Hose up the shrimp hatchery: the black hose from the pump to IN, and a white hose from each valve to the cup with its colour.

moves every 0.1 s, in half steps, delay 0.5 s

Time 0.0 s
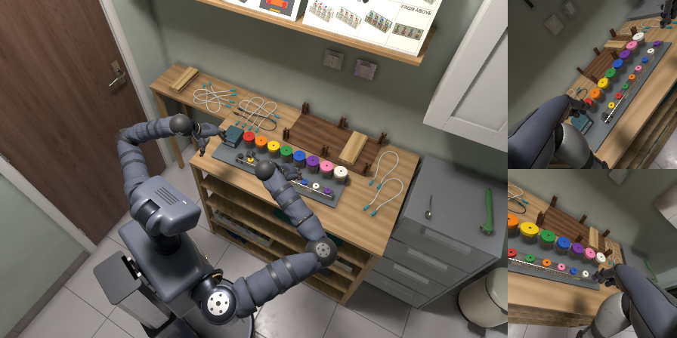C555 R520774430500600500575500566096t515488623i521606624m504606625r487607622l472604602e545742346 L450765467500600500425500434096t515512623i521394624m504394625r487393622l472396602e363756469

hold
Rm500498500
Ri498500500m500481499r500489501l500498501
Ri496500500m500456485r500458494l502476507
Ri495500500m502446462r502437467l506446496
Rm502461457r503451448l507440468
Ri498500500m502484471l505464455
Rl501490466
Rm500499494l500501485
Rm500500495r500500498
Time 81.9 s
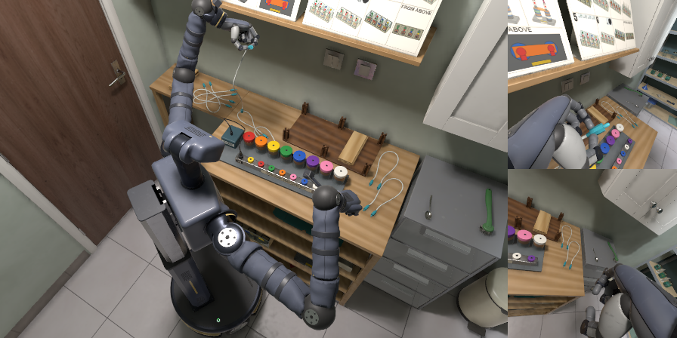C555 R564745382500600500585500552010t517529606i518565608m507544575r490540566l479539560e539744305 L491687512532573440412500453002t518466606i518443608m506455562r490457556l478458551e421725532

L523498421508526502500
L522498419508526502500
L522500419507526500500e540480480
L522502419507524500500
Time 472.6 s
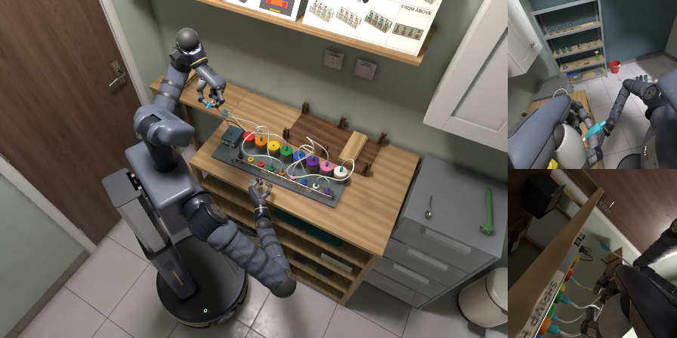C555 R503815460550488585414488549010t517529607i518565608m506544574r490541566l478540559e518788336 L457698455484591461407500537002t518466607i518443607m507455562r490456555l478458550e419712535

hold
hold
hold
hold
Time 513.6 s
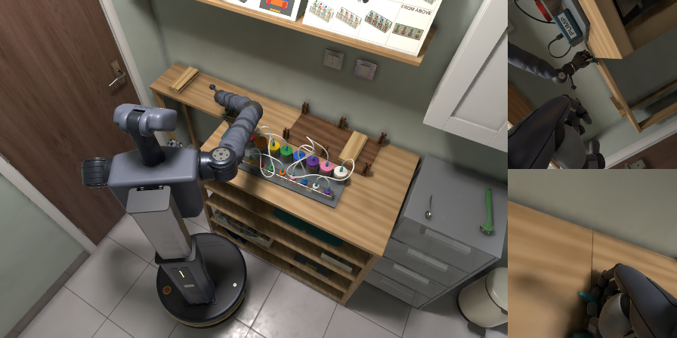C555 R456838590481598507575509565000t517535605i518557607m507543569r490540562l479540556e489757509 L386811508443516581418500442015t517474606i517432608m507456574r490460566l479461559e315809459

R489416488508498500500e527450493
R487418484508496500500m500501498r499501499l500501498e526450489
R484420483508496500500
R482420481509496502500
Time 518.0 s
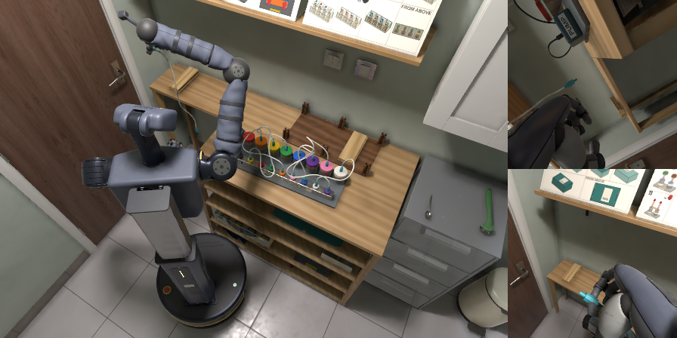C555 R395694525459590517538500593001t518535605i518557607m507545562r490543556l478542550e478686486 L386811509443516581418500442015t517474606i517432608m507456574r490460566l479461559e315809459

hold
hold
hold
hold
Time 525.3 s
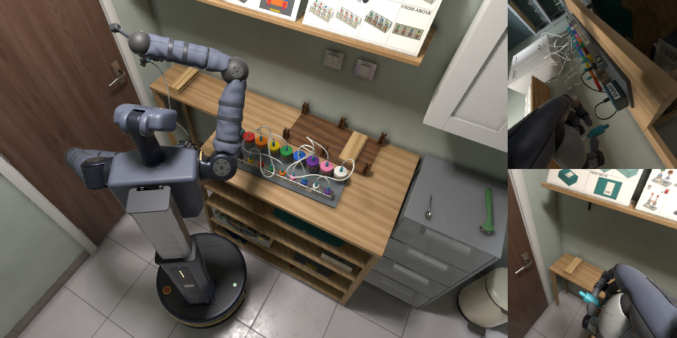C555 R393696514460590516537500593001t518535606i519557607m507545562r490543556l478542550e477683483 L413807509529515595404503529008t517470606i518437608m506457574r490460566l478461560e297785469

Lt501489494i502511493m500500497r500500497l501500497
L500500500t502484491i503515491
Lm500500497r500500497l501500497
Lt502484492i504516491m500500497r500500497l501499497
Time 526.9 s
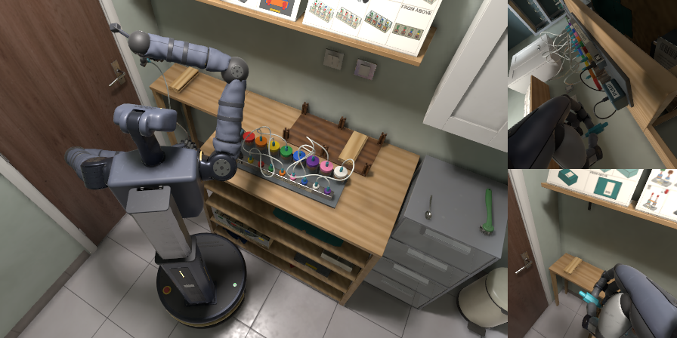C555 R393696514460590516538500593001t518535606i519557607m507545562r490543556l478542550e478683482 L413807511529515594404503529001t518465605i518443608m507456564r490459557l479460552e298785470

B500500427
B500500424
L501500497 B500500425
B500500429
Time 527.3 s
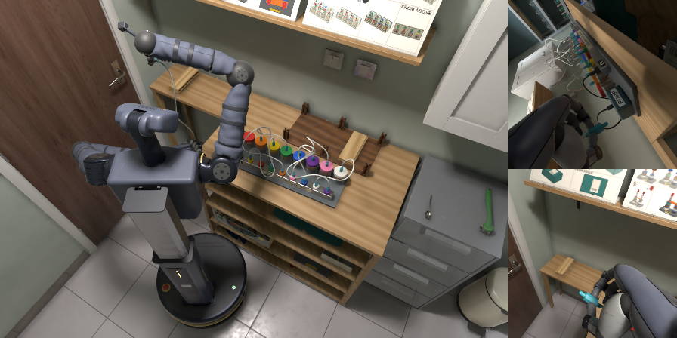C555 R408696516463590521550500586001t518535606i519557607m507545562r490543556l478542550e487683472 L428807509542515589409504542001t518465605i518443608m507455563r490458556l478459551e307785485

B500500435
B500500444
B500500455
B500500469
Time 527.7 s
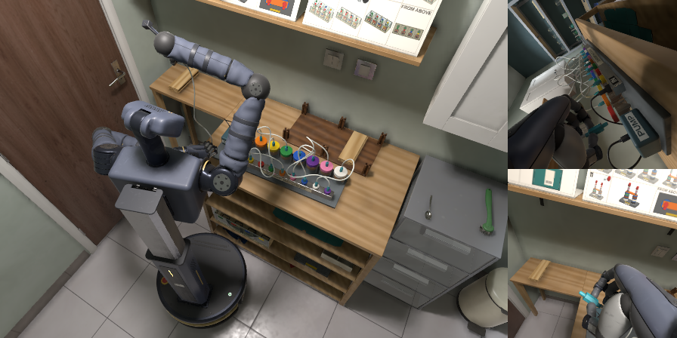C555 R431696513468590529568500573001t518535606i519557607m507545562r490543556l478542550e499683454 L449807503561515578421503561001t518465605i518443608m507455563r490458556l478458551e327785505

L497498503 B500500483
R496500501
hold
L497500500
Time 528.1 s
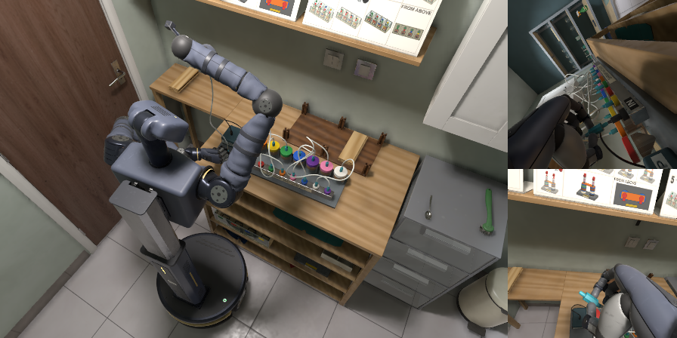C555 R449696508474590534579500561001t518535606i519557607m507545562r490543556l478542550e506683438 L465807494573515567432503573001t518465605i518443608m507455563r490458556l478458551e344785518

Rt501514494i504482486
hold
hold
hold
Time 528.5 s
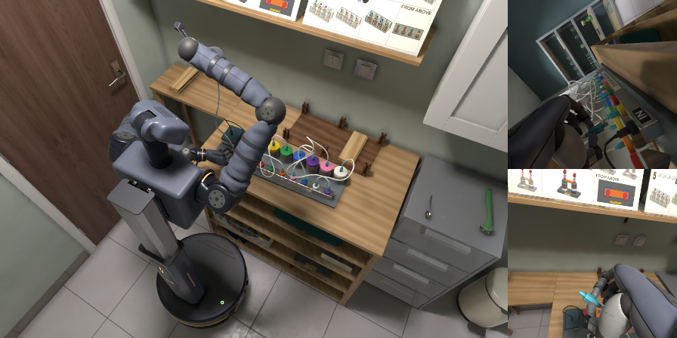C555 R452696507475590535581500558001t518535606i519557607m507545562r490543556l478542550e507683435 L467807493575515564435503576001t518465605i518443608m507455563r490458556l478458551e348785520

hold
hold
hold
hold
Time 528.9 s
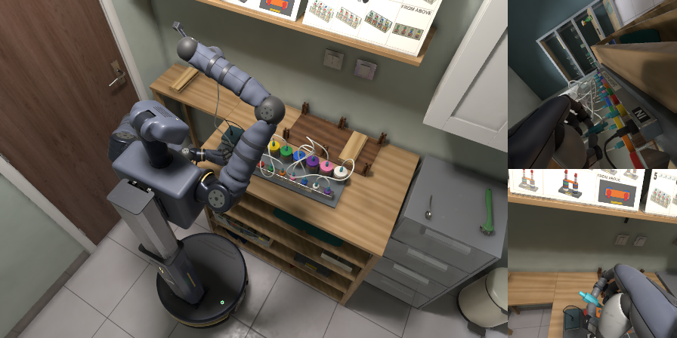C555 R452696507475590535581500558001t518535606i519557607m507545562r490543556l478542550e506683435 L467807493575515564435503575001t518465605i518443608m507455563r490458556l478458551e347785520

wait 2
R507514502494496497500 L517500492499496501500t501484491i504517489r500499500
R518530505490492493500 L534502484500494503500
R532546511485486487500 L547504477501492504500
R543556517481482482500t503515493i504483486 L552504476500490503500
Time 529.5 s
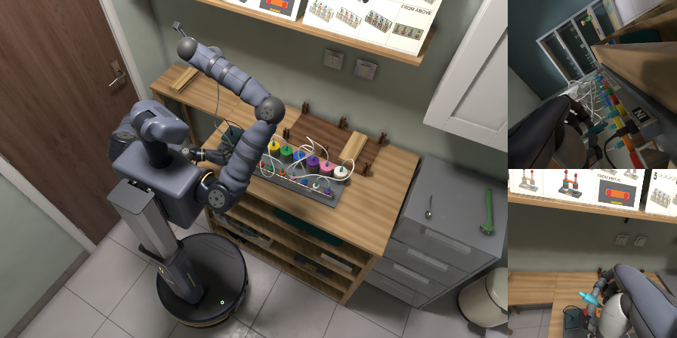C555 R452696507475590535581500558001t518535606i519557607m507545562r490543556l478542550e506683435 L467807493575515564434503575001t518465605i518443608m507455563r490458556l478458551e347785520

R552566523477478478500 L550502475500490503500
R559574527472474474500 L549502476500490503500e577518491
R563576531471472469500 L549502476500490503500e577516488
R564570533473472468500 L550502477500490503500e571518482
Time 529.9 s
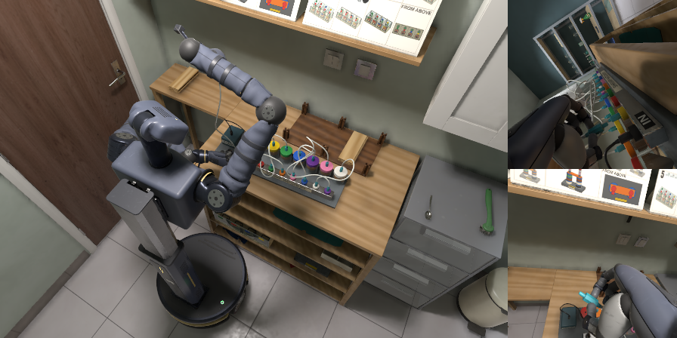C555 R455702508478594527578500563001t518535606i519557607m507545562r490543556l478542550e509686437 L473808490572516567432502573001t518465605i518443608m507455563r490457556l478458551e357788520

R559558527477474470500 L550502486501492501500e563514482
R549546520482478473500 L551502496
R538534514488482478500 L548502510500498500500
R525524509492486483500 L543502522
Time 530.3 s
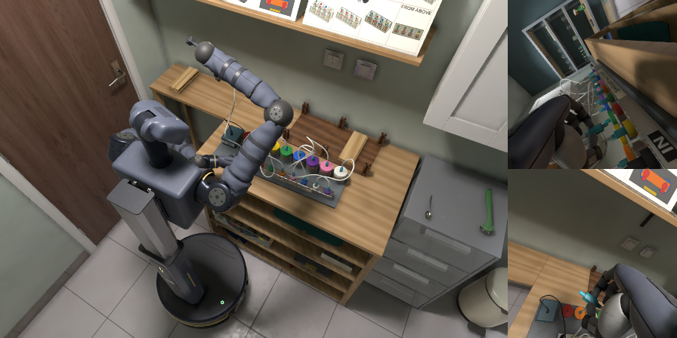C555 R470719514496600503563500578001t519534606i519557607m507545562r490543556l478542550e515693441 L485809485566518573426501567001t518465605i518443608m507455563r490457556l478458551e373792518

R511512503496494490500 L536502529500502500500t502482491i504518489
R501504501499498496500 L529502531
L516500517500502500500
hold
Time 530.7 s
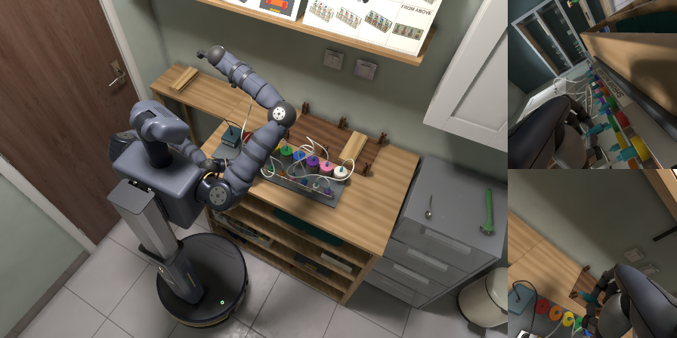C555 R480729517514599491550501587001t519534606i519557607m507545562r490543556l478542550e517698444 L495809485563518576423500564001t518465605i518443608m507455563r490457556l478458551e384794515

hold
L500500500
hold
hold
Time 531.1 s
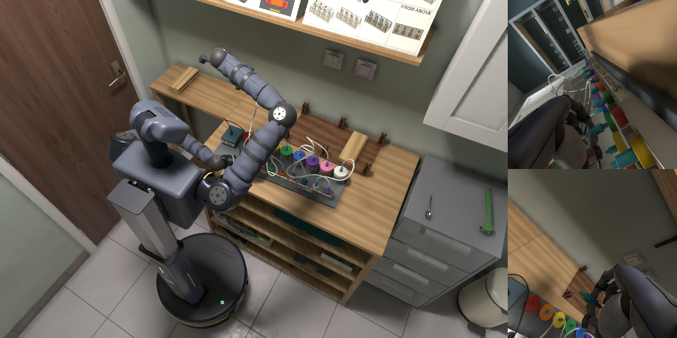C555 R481730518518598490548500588001t519534606i519557607m507545562r490543556l478542550e517698444 L500810490564518575424500565001t518465606i518443608m507455563r490457556l478458551e387792516

L497504497
L495512494
L495518494501500499500
L497520497e496508496
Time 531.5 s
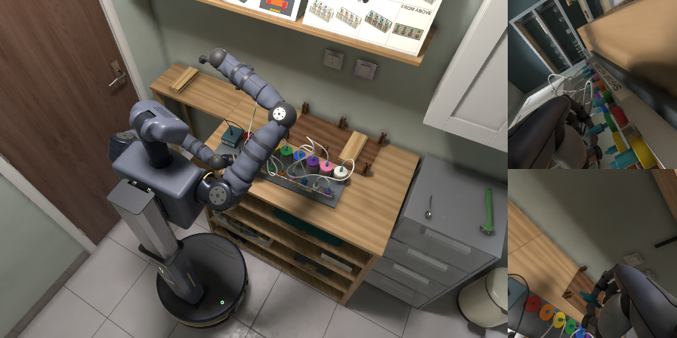C555 R481730517518598490548500588001t519534606i519557607m507545562r490543556l478542550e517698444 L501810490564518575424500565001t518465606i518443608m507455563r490457556l478458551e387792516

L499518499
L500514500
L500510500
L500508500
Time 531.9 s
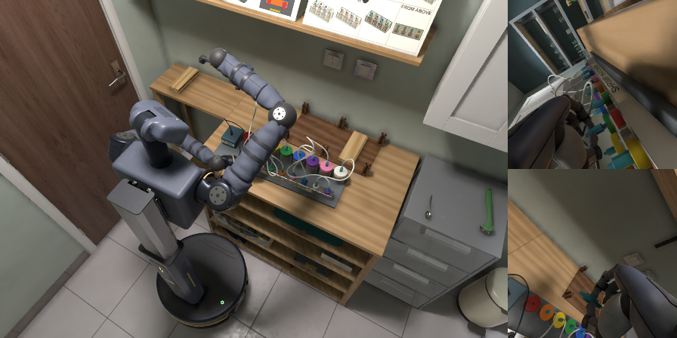C555 R481730517518598490548500588001t519534606i519557607m507545562r490543556l478542550e517698444 L500812489564517575424500565001t518465606i518443608m507455563r490457556l478458551e386794515

hold
Rt501515493i504483487
hold
L499508501t504476483i506524481
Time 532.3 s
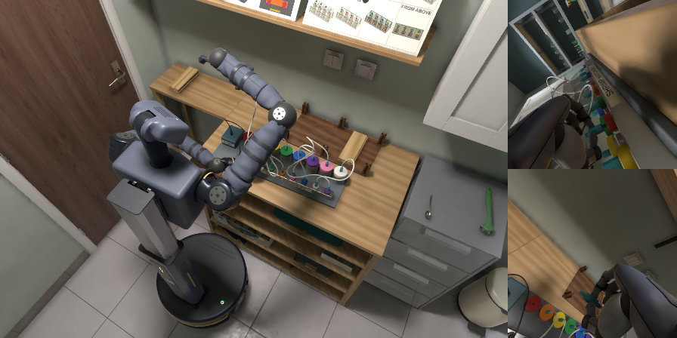C555 R481730517518598490548500588001t519534606i519557607m507545562r490543556l478542550e517698444 L500814489564516575424500565000t517465606i518443609m507455563r490457556l478458551e386795514

L498512504t504474482i506525480
L497516506i506526479
L497518506
R501500501 L497520506
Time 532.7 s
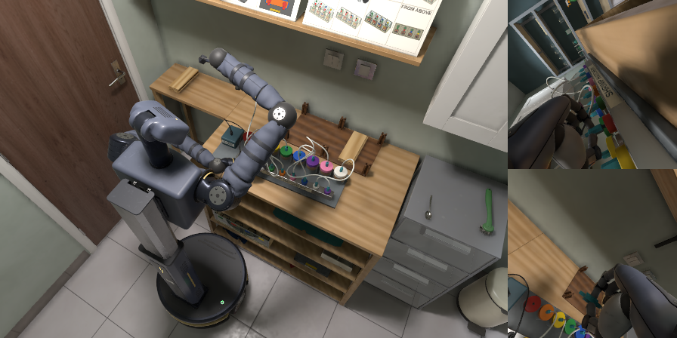C555 R481730517518598490548500588001t519534606i519557607m507545562r490543556l478542550e517698444 L500815489564517575424500565000t517465606i518443609m507455563r490457556l478458551e386795514

L497524508
L497528508
L495530510
hold
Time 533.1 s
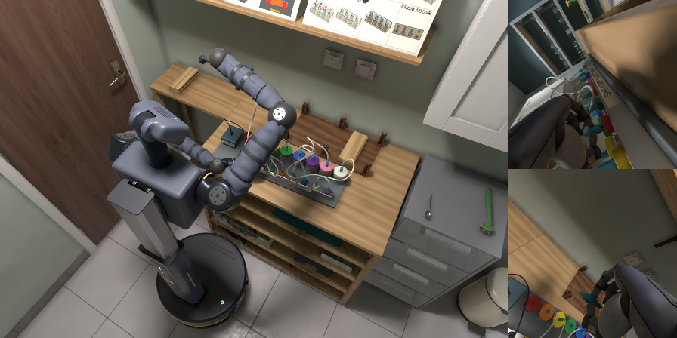C555 R481730517518598490548500588001t518534606i519557607m507545562r490543556l478542550e517698444 L500816489565516575424501565000t516464606i518442609m507455563r490457556l478458551e385796514

L497522508
hold
hold
L498510504500500503500
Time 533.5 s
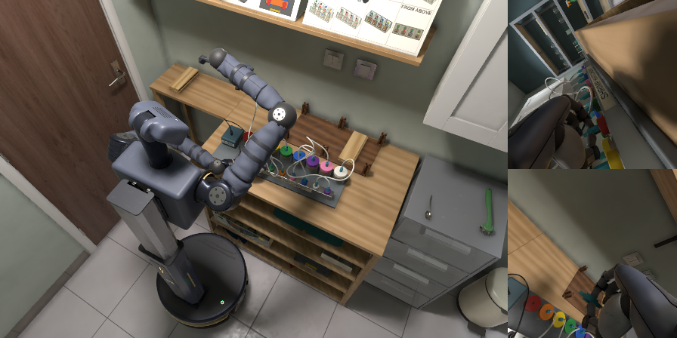C555 R481730517518598490548500588001t518534606i519557607m507545562r490543556l478542550e517698444 L500817490565516574425501566000t515463605i518442609m507455563r490457556l478458551e384797513

L500502500500500500500t505483490i504519487m500500503r500501502l501501502
L500500500t504497497i501504495m500500506r500501504l501501503
L499502499t502506502i499493499m500501510r500502508l501502507
L489500488501500501500t502508501i499492499r500501504l500501504
L477496475t501508501i499493500m500501504r500500502
L468492464500500503500t500503500i499495500m500500502r500500502l500500502e493502498
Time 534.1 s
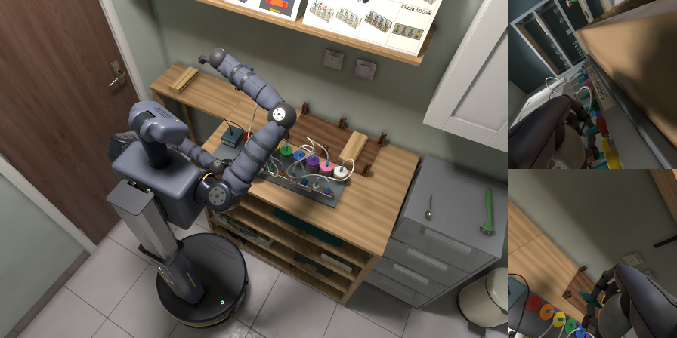C555 R481730517518598490548500588001t518534606i519557607m507545562r490543556l478542550e517698444 L500817489565517574424501566000t515464606i518442609m507455563r490457556l478458551e384797513

L464494459e493504498
L462492459t500499500i500501501r500500502
L459490462r500500502l500500501
L457484466i500502500r500501501
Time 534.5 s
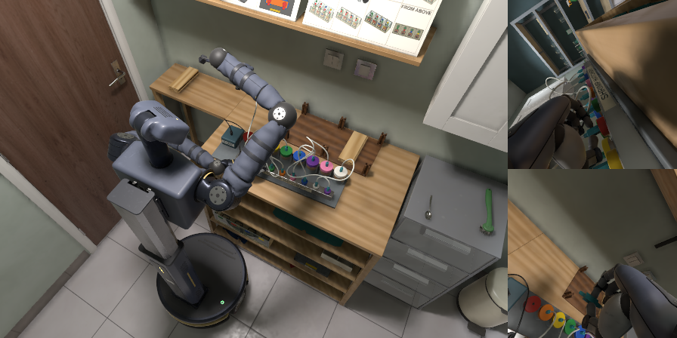C555 R481730518518598490548500588001t518534606i519557607m507545562r490543556l478542550e517698444 L498817488565516574424501566009t517470607i518436607m507457573r490459563l478460557e383798513

L454482472
L452478482l501501501
L454476489e476492509
L459478495
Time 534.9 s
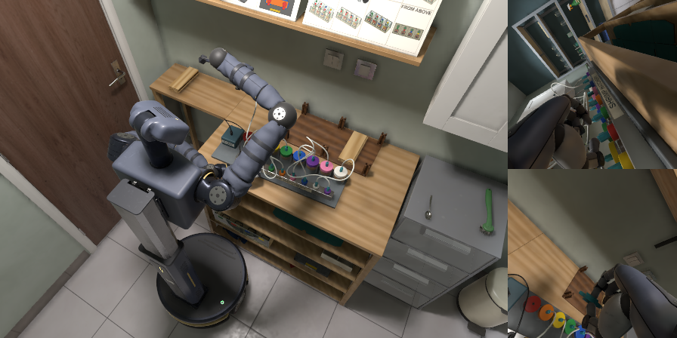C555 R481730517517598490548500588001t518534606i519557607m507545562r490543556l478542550e517698444 L489815479565517574425500566011t517472606i517434608m507457574r490459565l478460559e381799512

L468482498
L480490499
hold
hold
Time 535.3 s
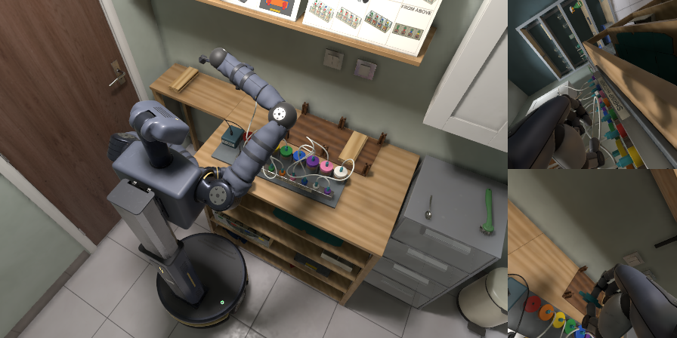C555 R481730517518598490548500588001t518534606i519557607m507545562r490543556l478542550e517698444 L479811474565517574425500566010t517471606i517435608m507457574r490460566l479461560e376800512

hold
hold
R499502499500498500500 L497500503
R494510500497490497500 L484500515500504500500
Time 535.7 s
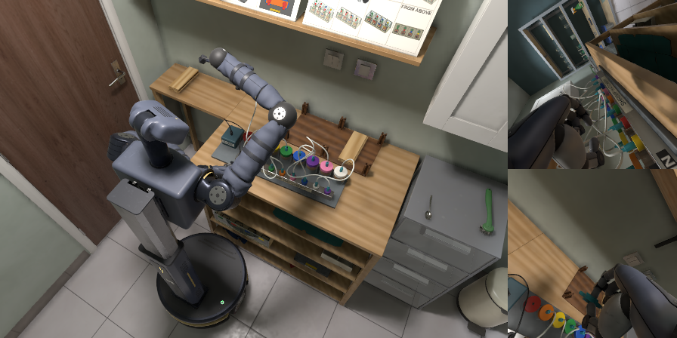C555 R481730517518598490548500588001t518534606i519557607m507545562r490543556l478542550e517698444 L475808474565517574425500566010t517471606i517435608m507457574r490460566l479461560e372799513

R492522500496482493500 L469500529499510501500
R486538502495470489500e508510500 L452502545499514501500
R482550504495462486500 L438502559499516501500
R482556504496458482500 L423500570499514501500e365422520
R482562504498454480500 L414500578500512503500
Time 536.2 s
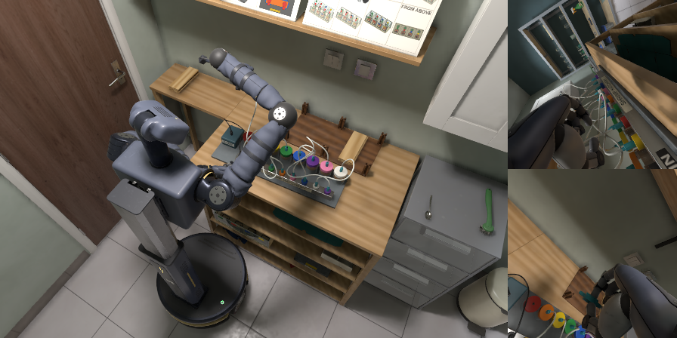C555 R481731517518598490546500589001t518534606i519557607m507545562r490543556l478542550e517699444 L474808475565517574425500566010t517471606i517435608m507457574r490460566l479461560e370798514

R484568507498454480500t500516493 L407502579500506503500
R487570510499454479500 L404502577500498500500
R490574515502454479500 L402502574500488500500
R492582521503456477500e512534510 L400502569501482499500e396446436
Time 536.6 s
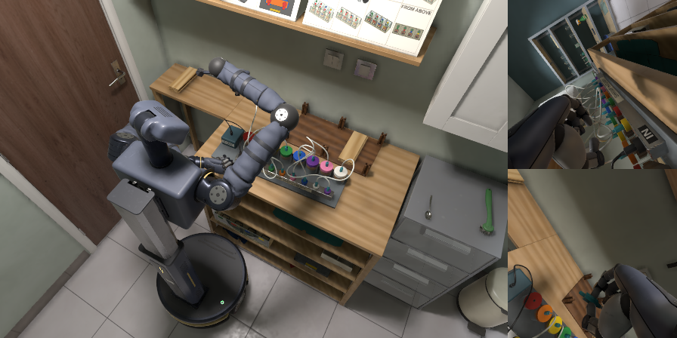C555 R478742518533594494517500599001t518534606i519557607m507545562r490543556l478542550e519702445 L459808489573519565433500575010t517471606i517435608m507457574r490460566l479461560e347785520

R498590527506458475500e508536514 L402500565501482499500
R505594528509464469500e505540520 L403502561501482499500
R512592524512474464500e496540528 L412502553501484499500
R515586516517484459500e483534535 L424502542501486499500
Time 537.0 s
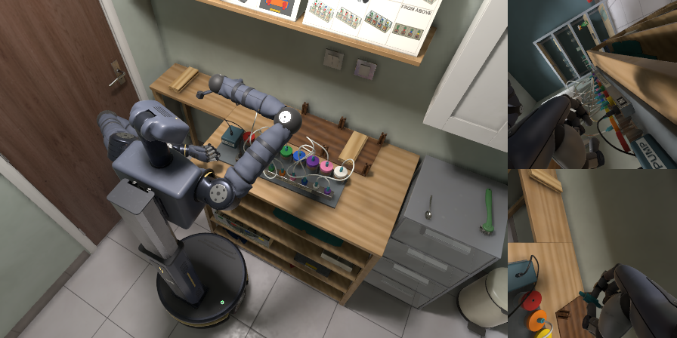C555 R475757522548588508483500599001t518534606i519557607m507545562r490543556l478542550e523709447 L438809505571520568431500572010t517471606i517435608m507457574r490460566l479461560e317772510

R517574503518496455500 L441502531501490499500
R518562496520504454500 L458502523501492499500
R519554493520510454500 L478500512
R519554491520512454500e460564551
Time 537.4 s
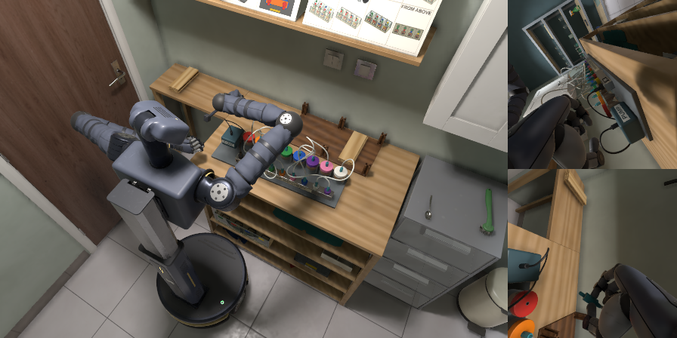C555 R478776528564573526461501592001t517534606i519557607m507545562r490543556l478542550e523717452 L418809517562518576423499563010t517471606i517435608m507457574r490460566l479461560e302759498

R517556489517514457500e470592544
R516562491514512462500e475600535
R512556492508508473500e487590518
R506546495505504485500e496570507 Le501502501
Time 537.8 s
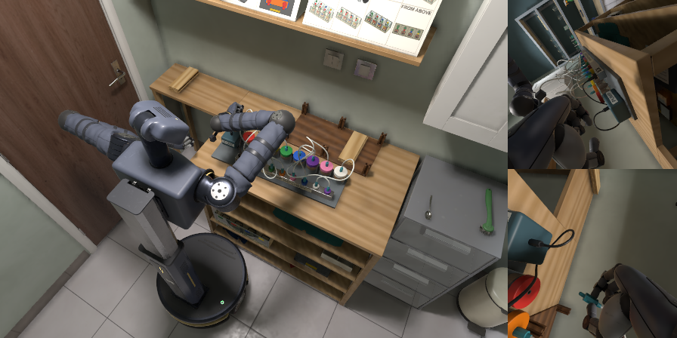C555 R482788527584543532465500594001t517534606i519557607m507545562r490543556l478542550e516723462 L410809521559518579420500560010t517471606i517435608m507457574r490460566l479461560e297753493

R503526497502502493500e500542500
Re500512500
hold
hold
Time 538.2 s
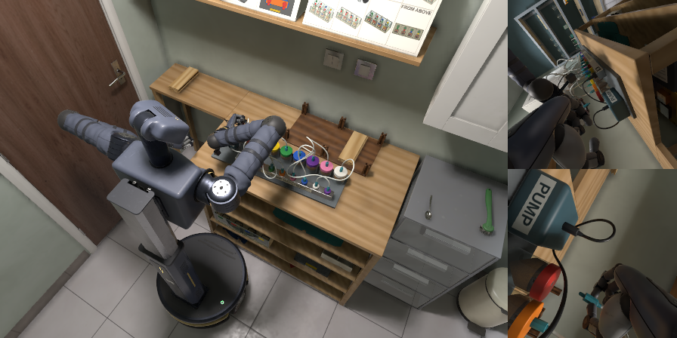C555 R486799526594520528472500596001t517534606i519557607m507545562r490543556l478542550e511743469 L410809521559518579420499560010t517471606i517435608m507457574r490460566l479461560e297753493

R500512500496500498500
R499522501494500497500e497526500
R499528499494500497500e500536497
R500524500e502534496
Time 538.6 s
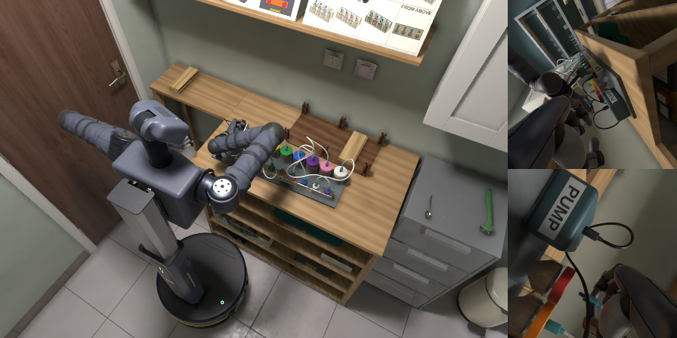C555 R486801525595518527472500596001t517534606i519557607m507545562r490543556l478542550e511748469 L410809521559518579420499560010t517471606i517435608m507457574r490460566l479461560e298753493

R501520499t503518489i504483490e502526496
R501514499e503524494
R500508500
R500506500
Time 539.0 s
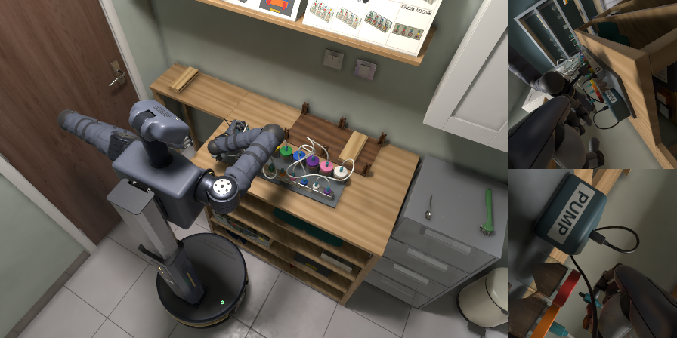C555 R486806525595517527472504596001t517535606i519557607m507545562r490543556l478542550e511752469 L410809521559518579420499560010t517471606i517435608m507457574r490460566l479461560e298753493

hold
R501504499
Rt504521488i505480486
R503508497t505525483i506476481
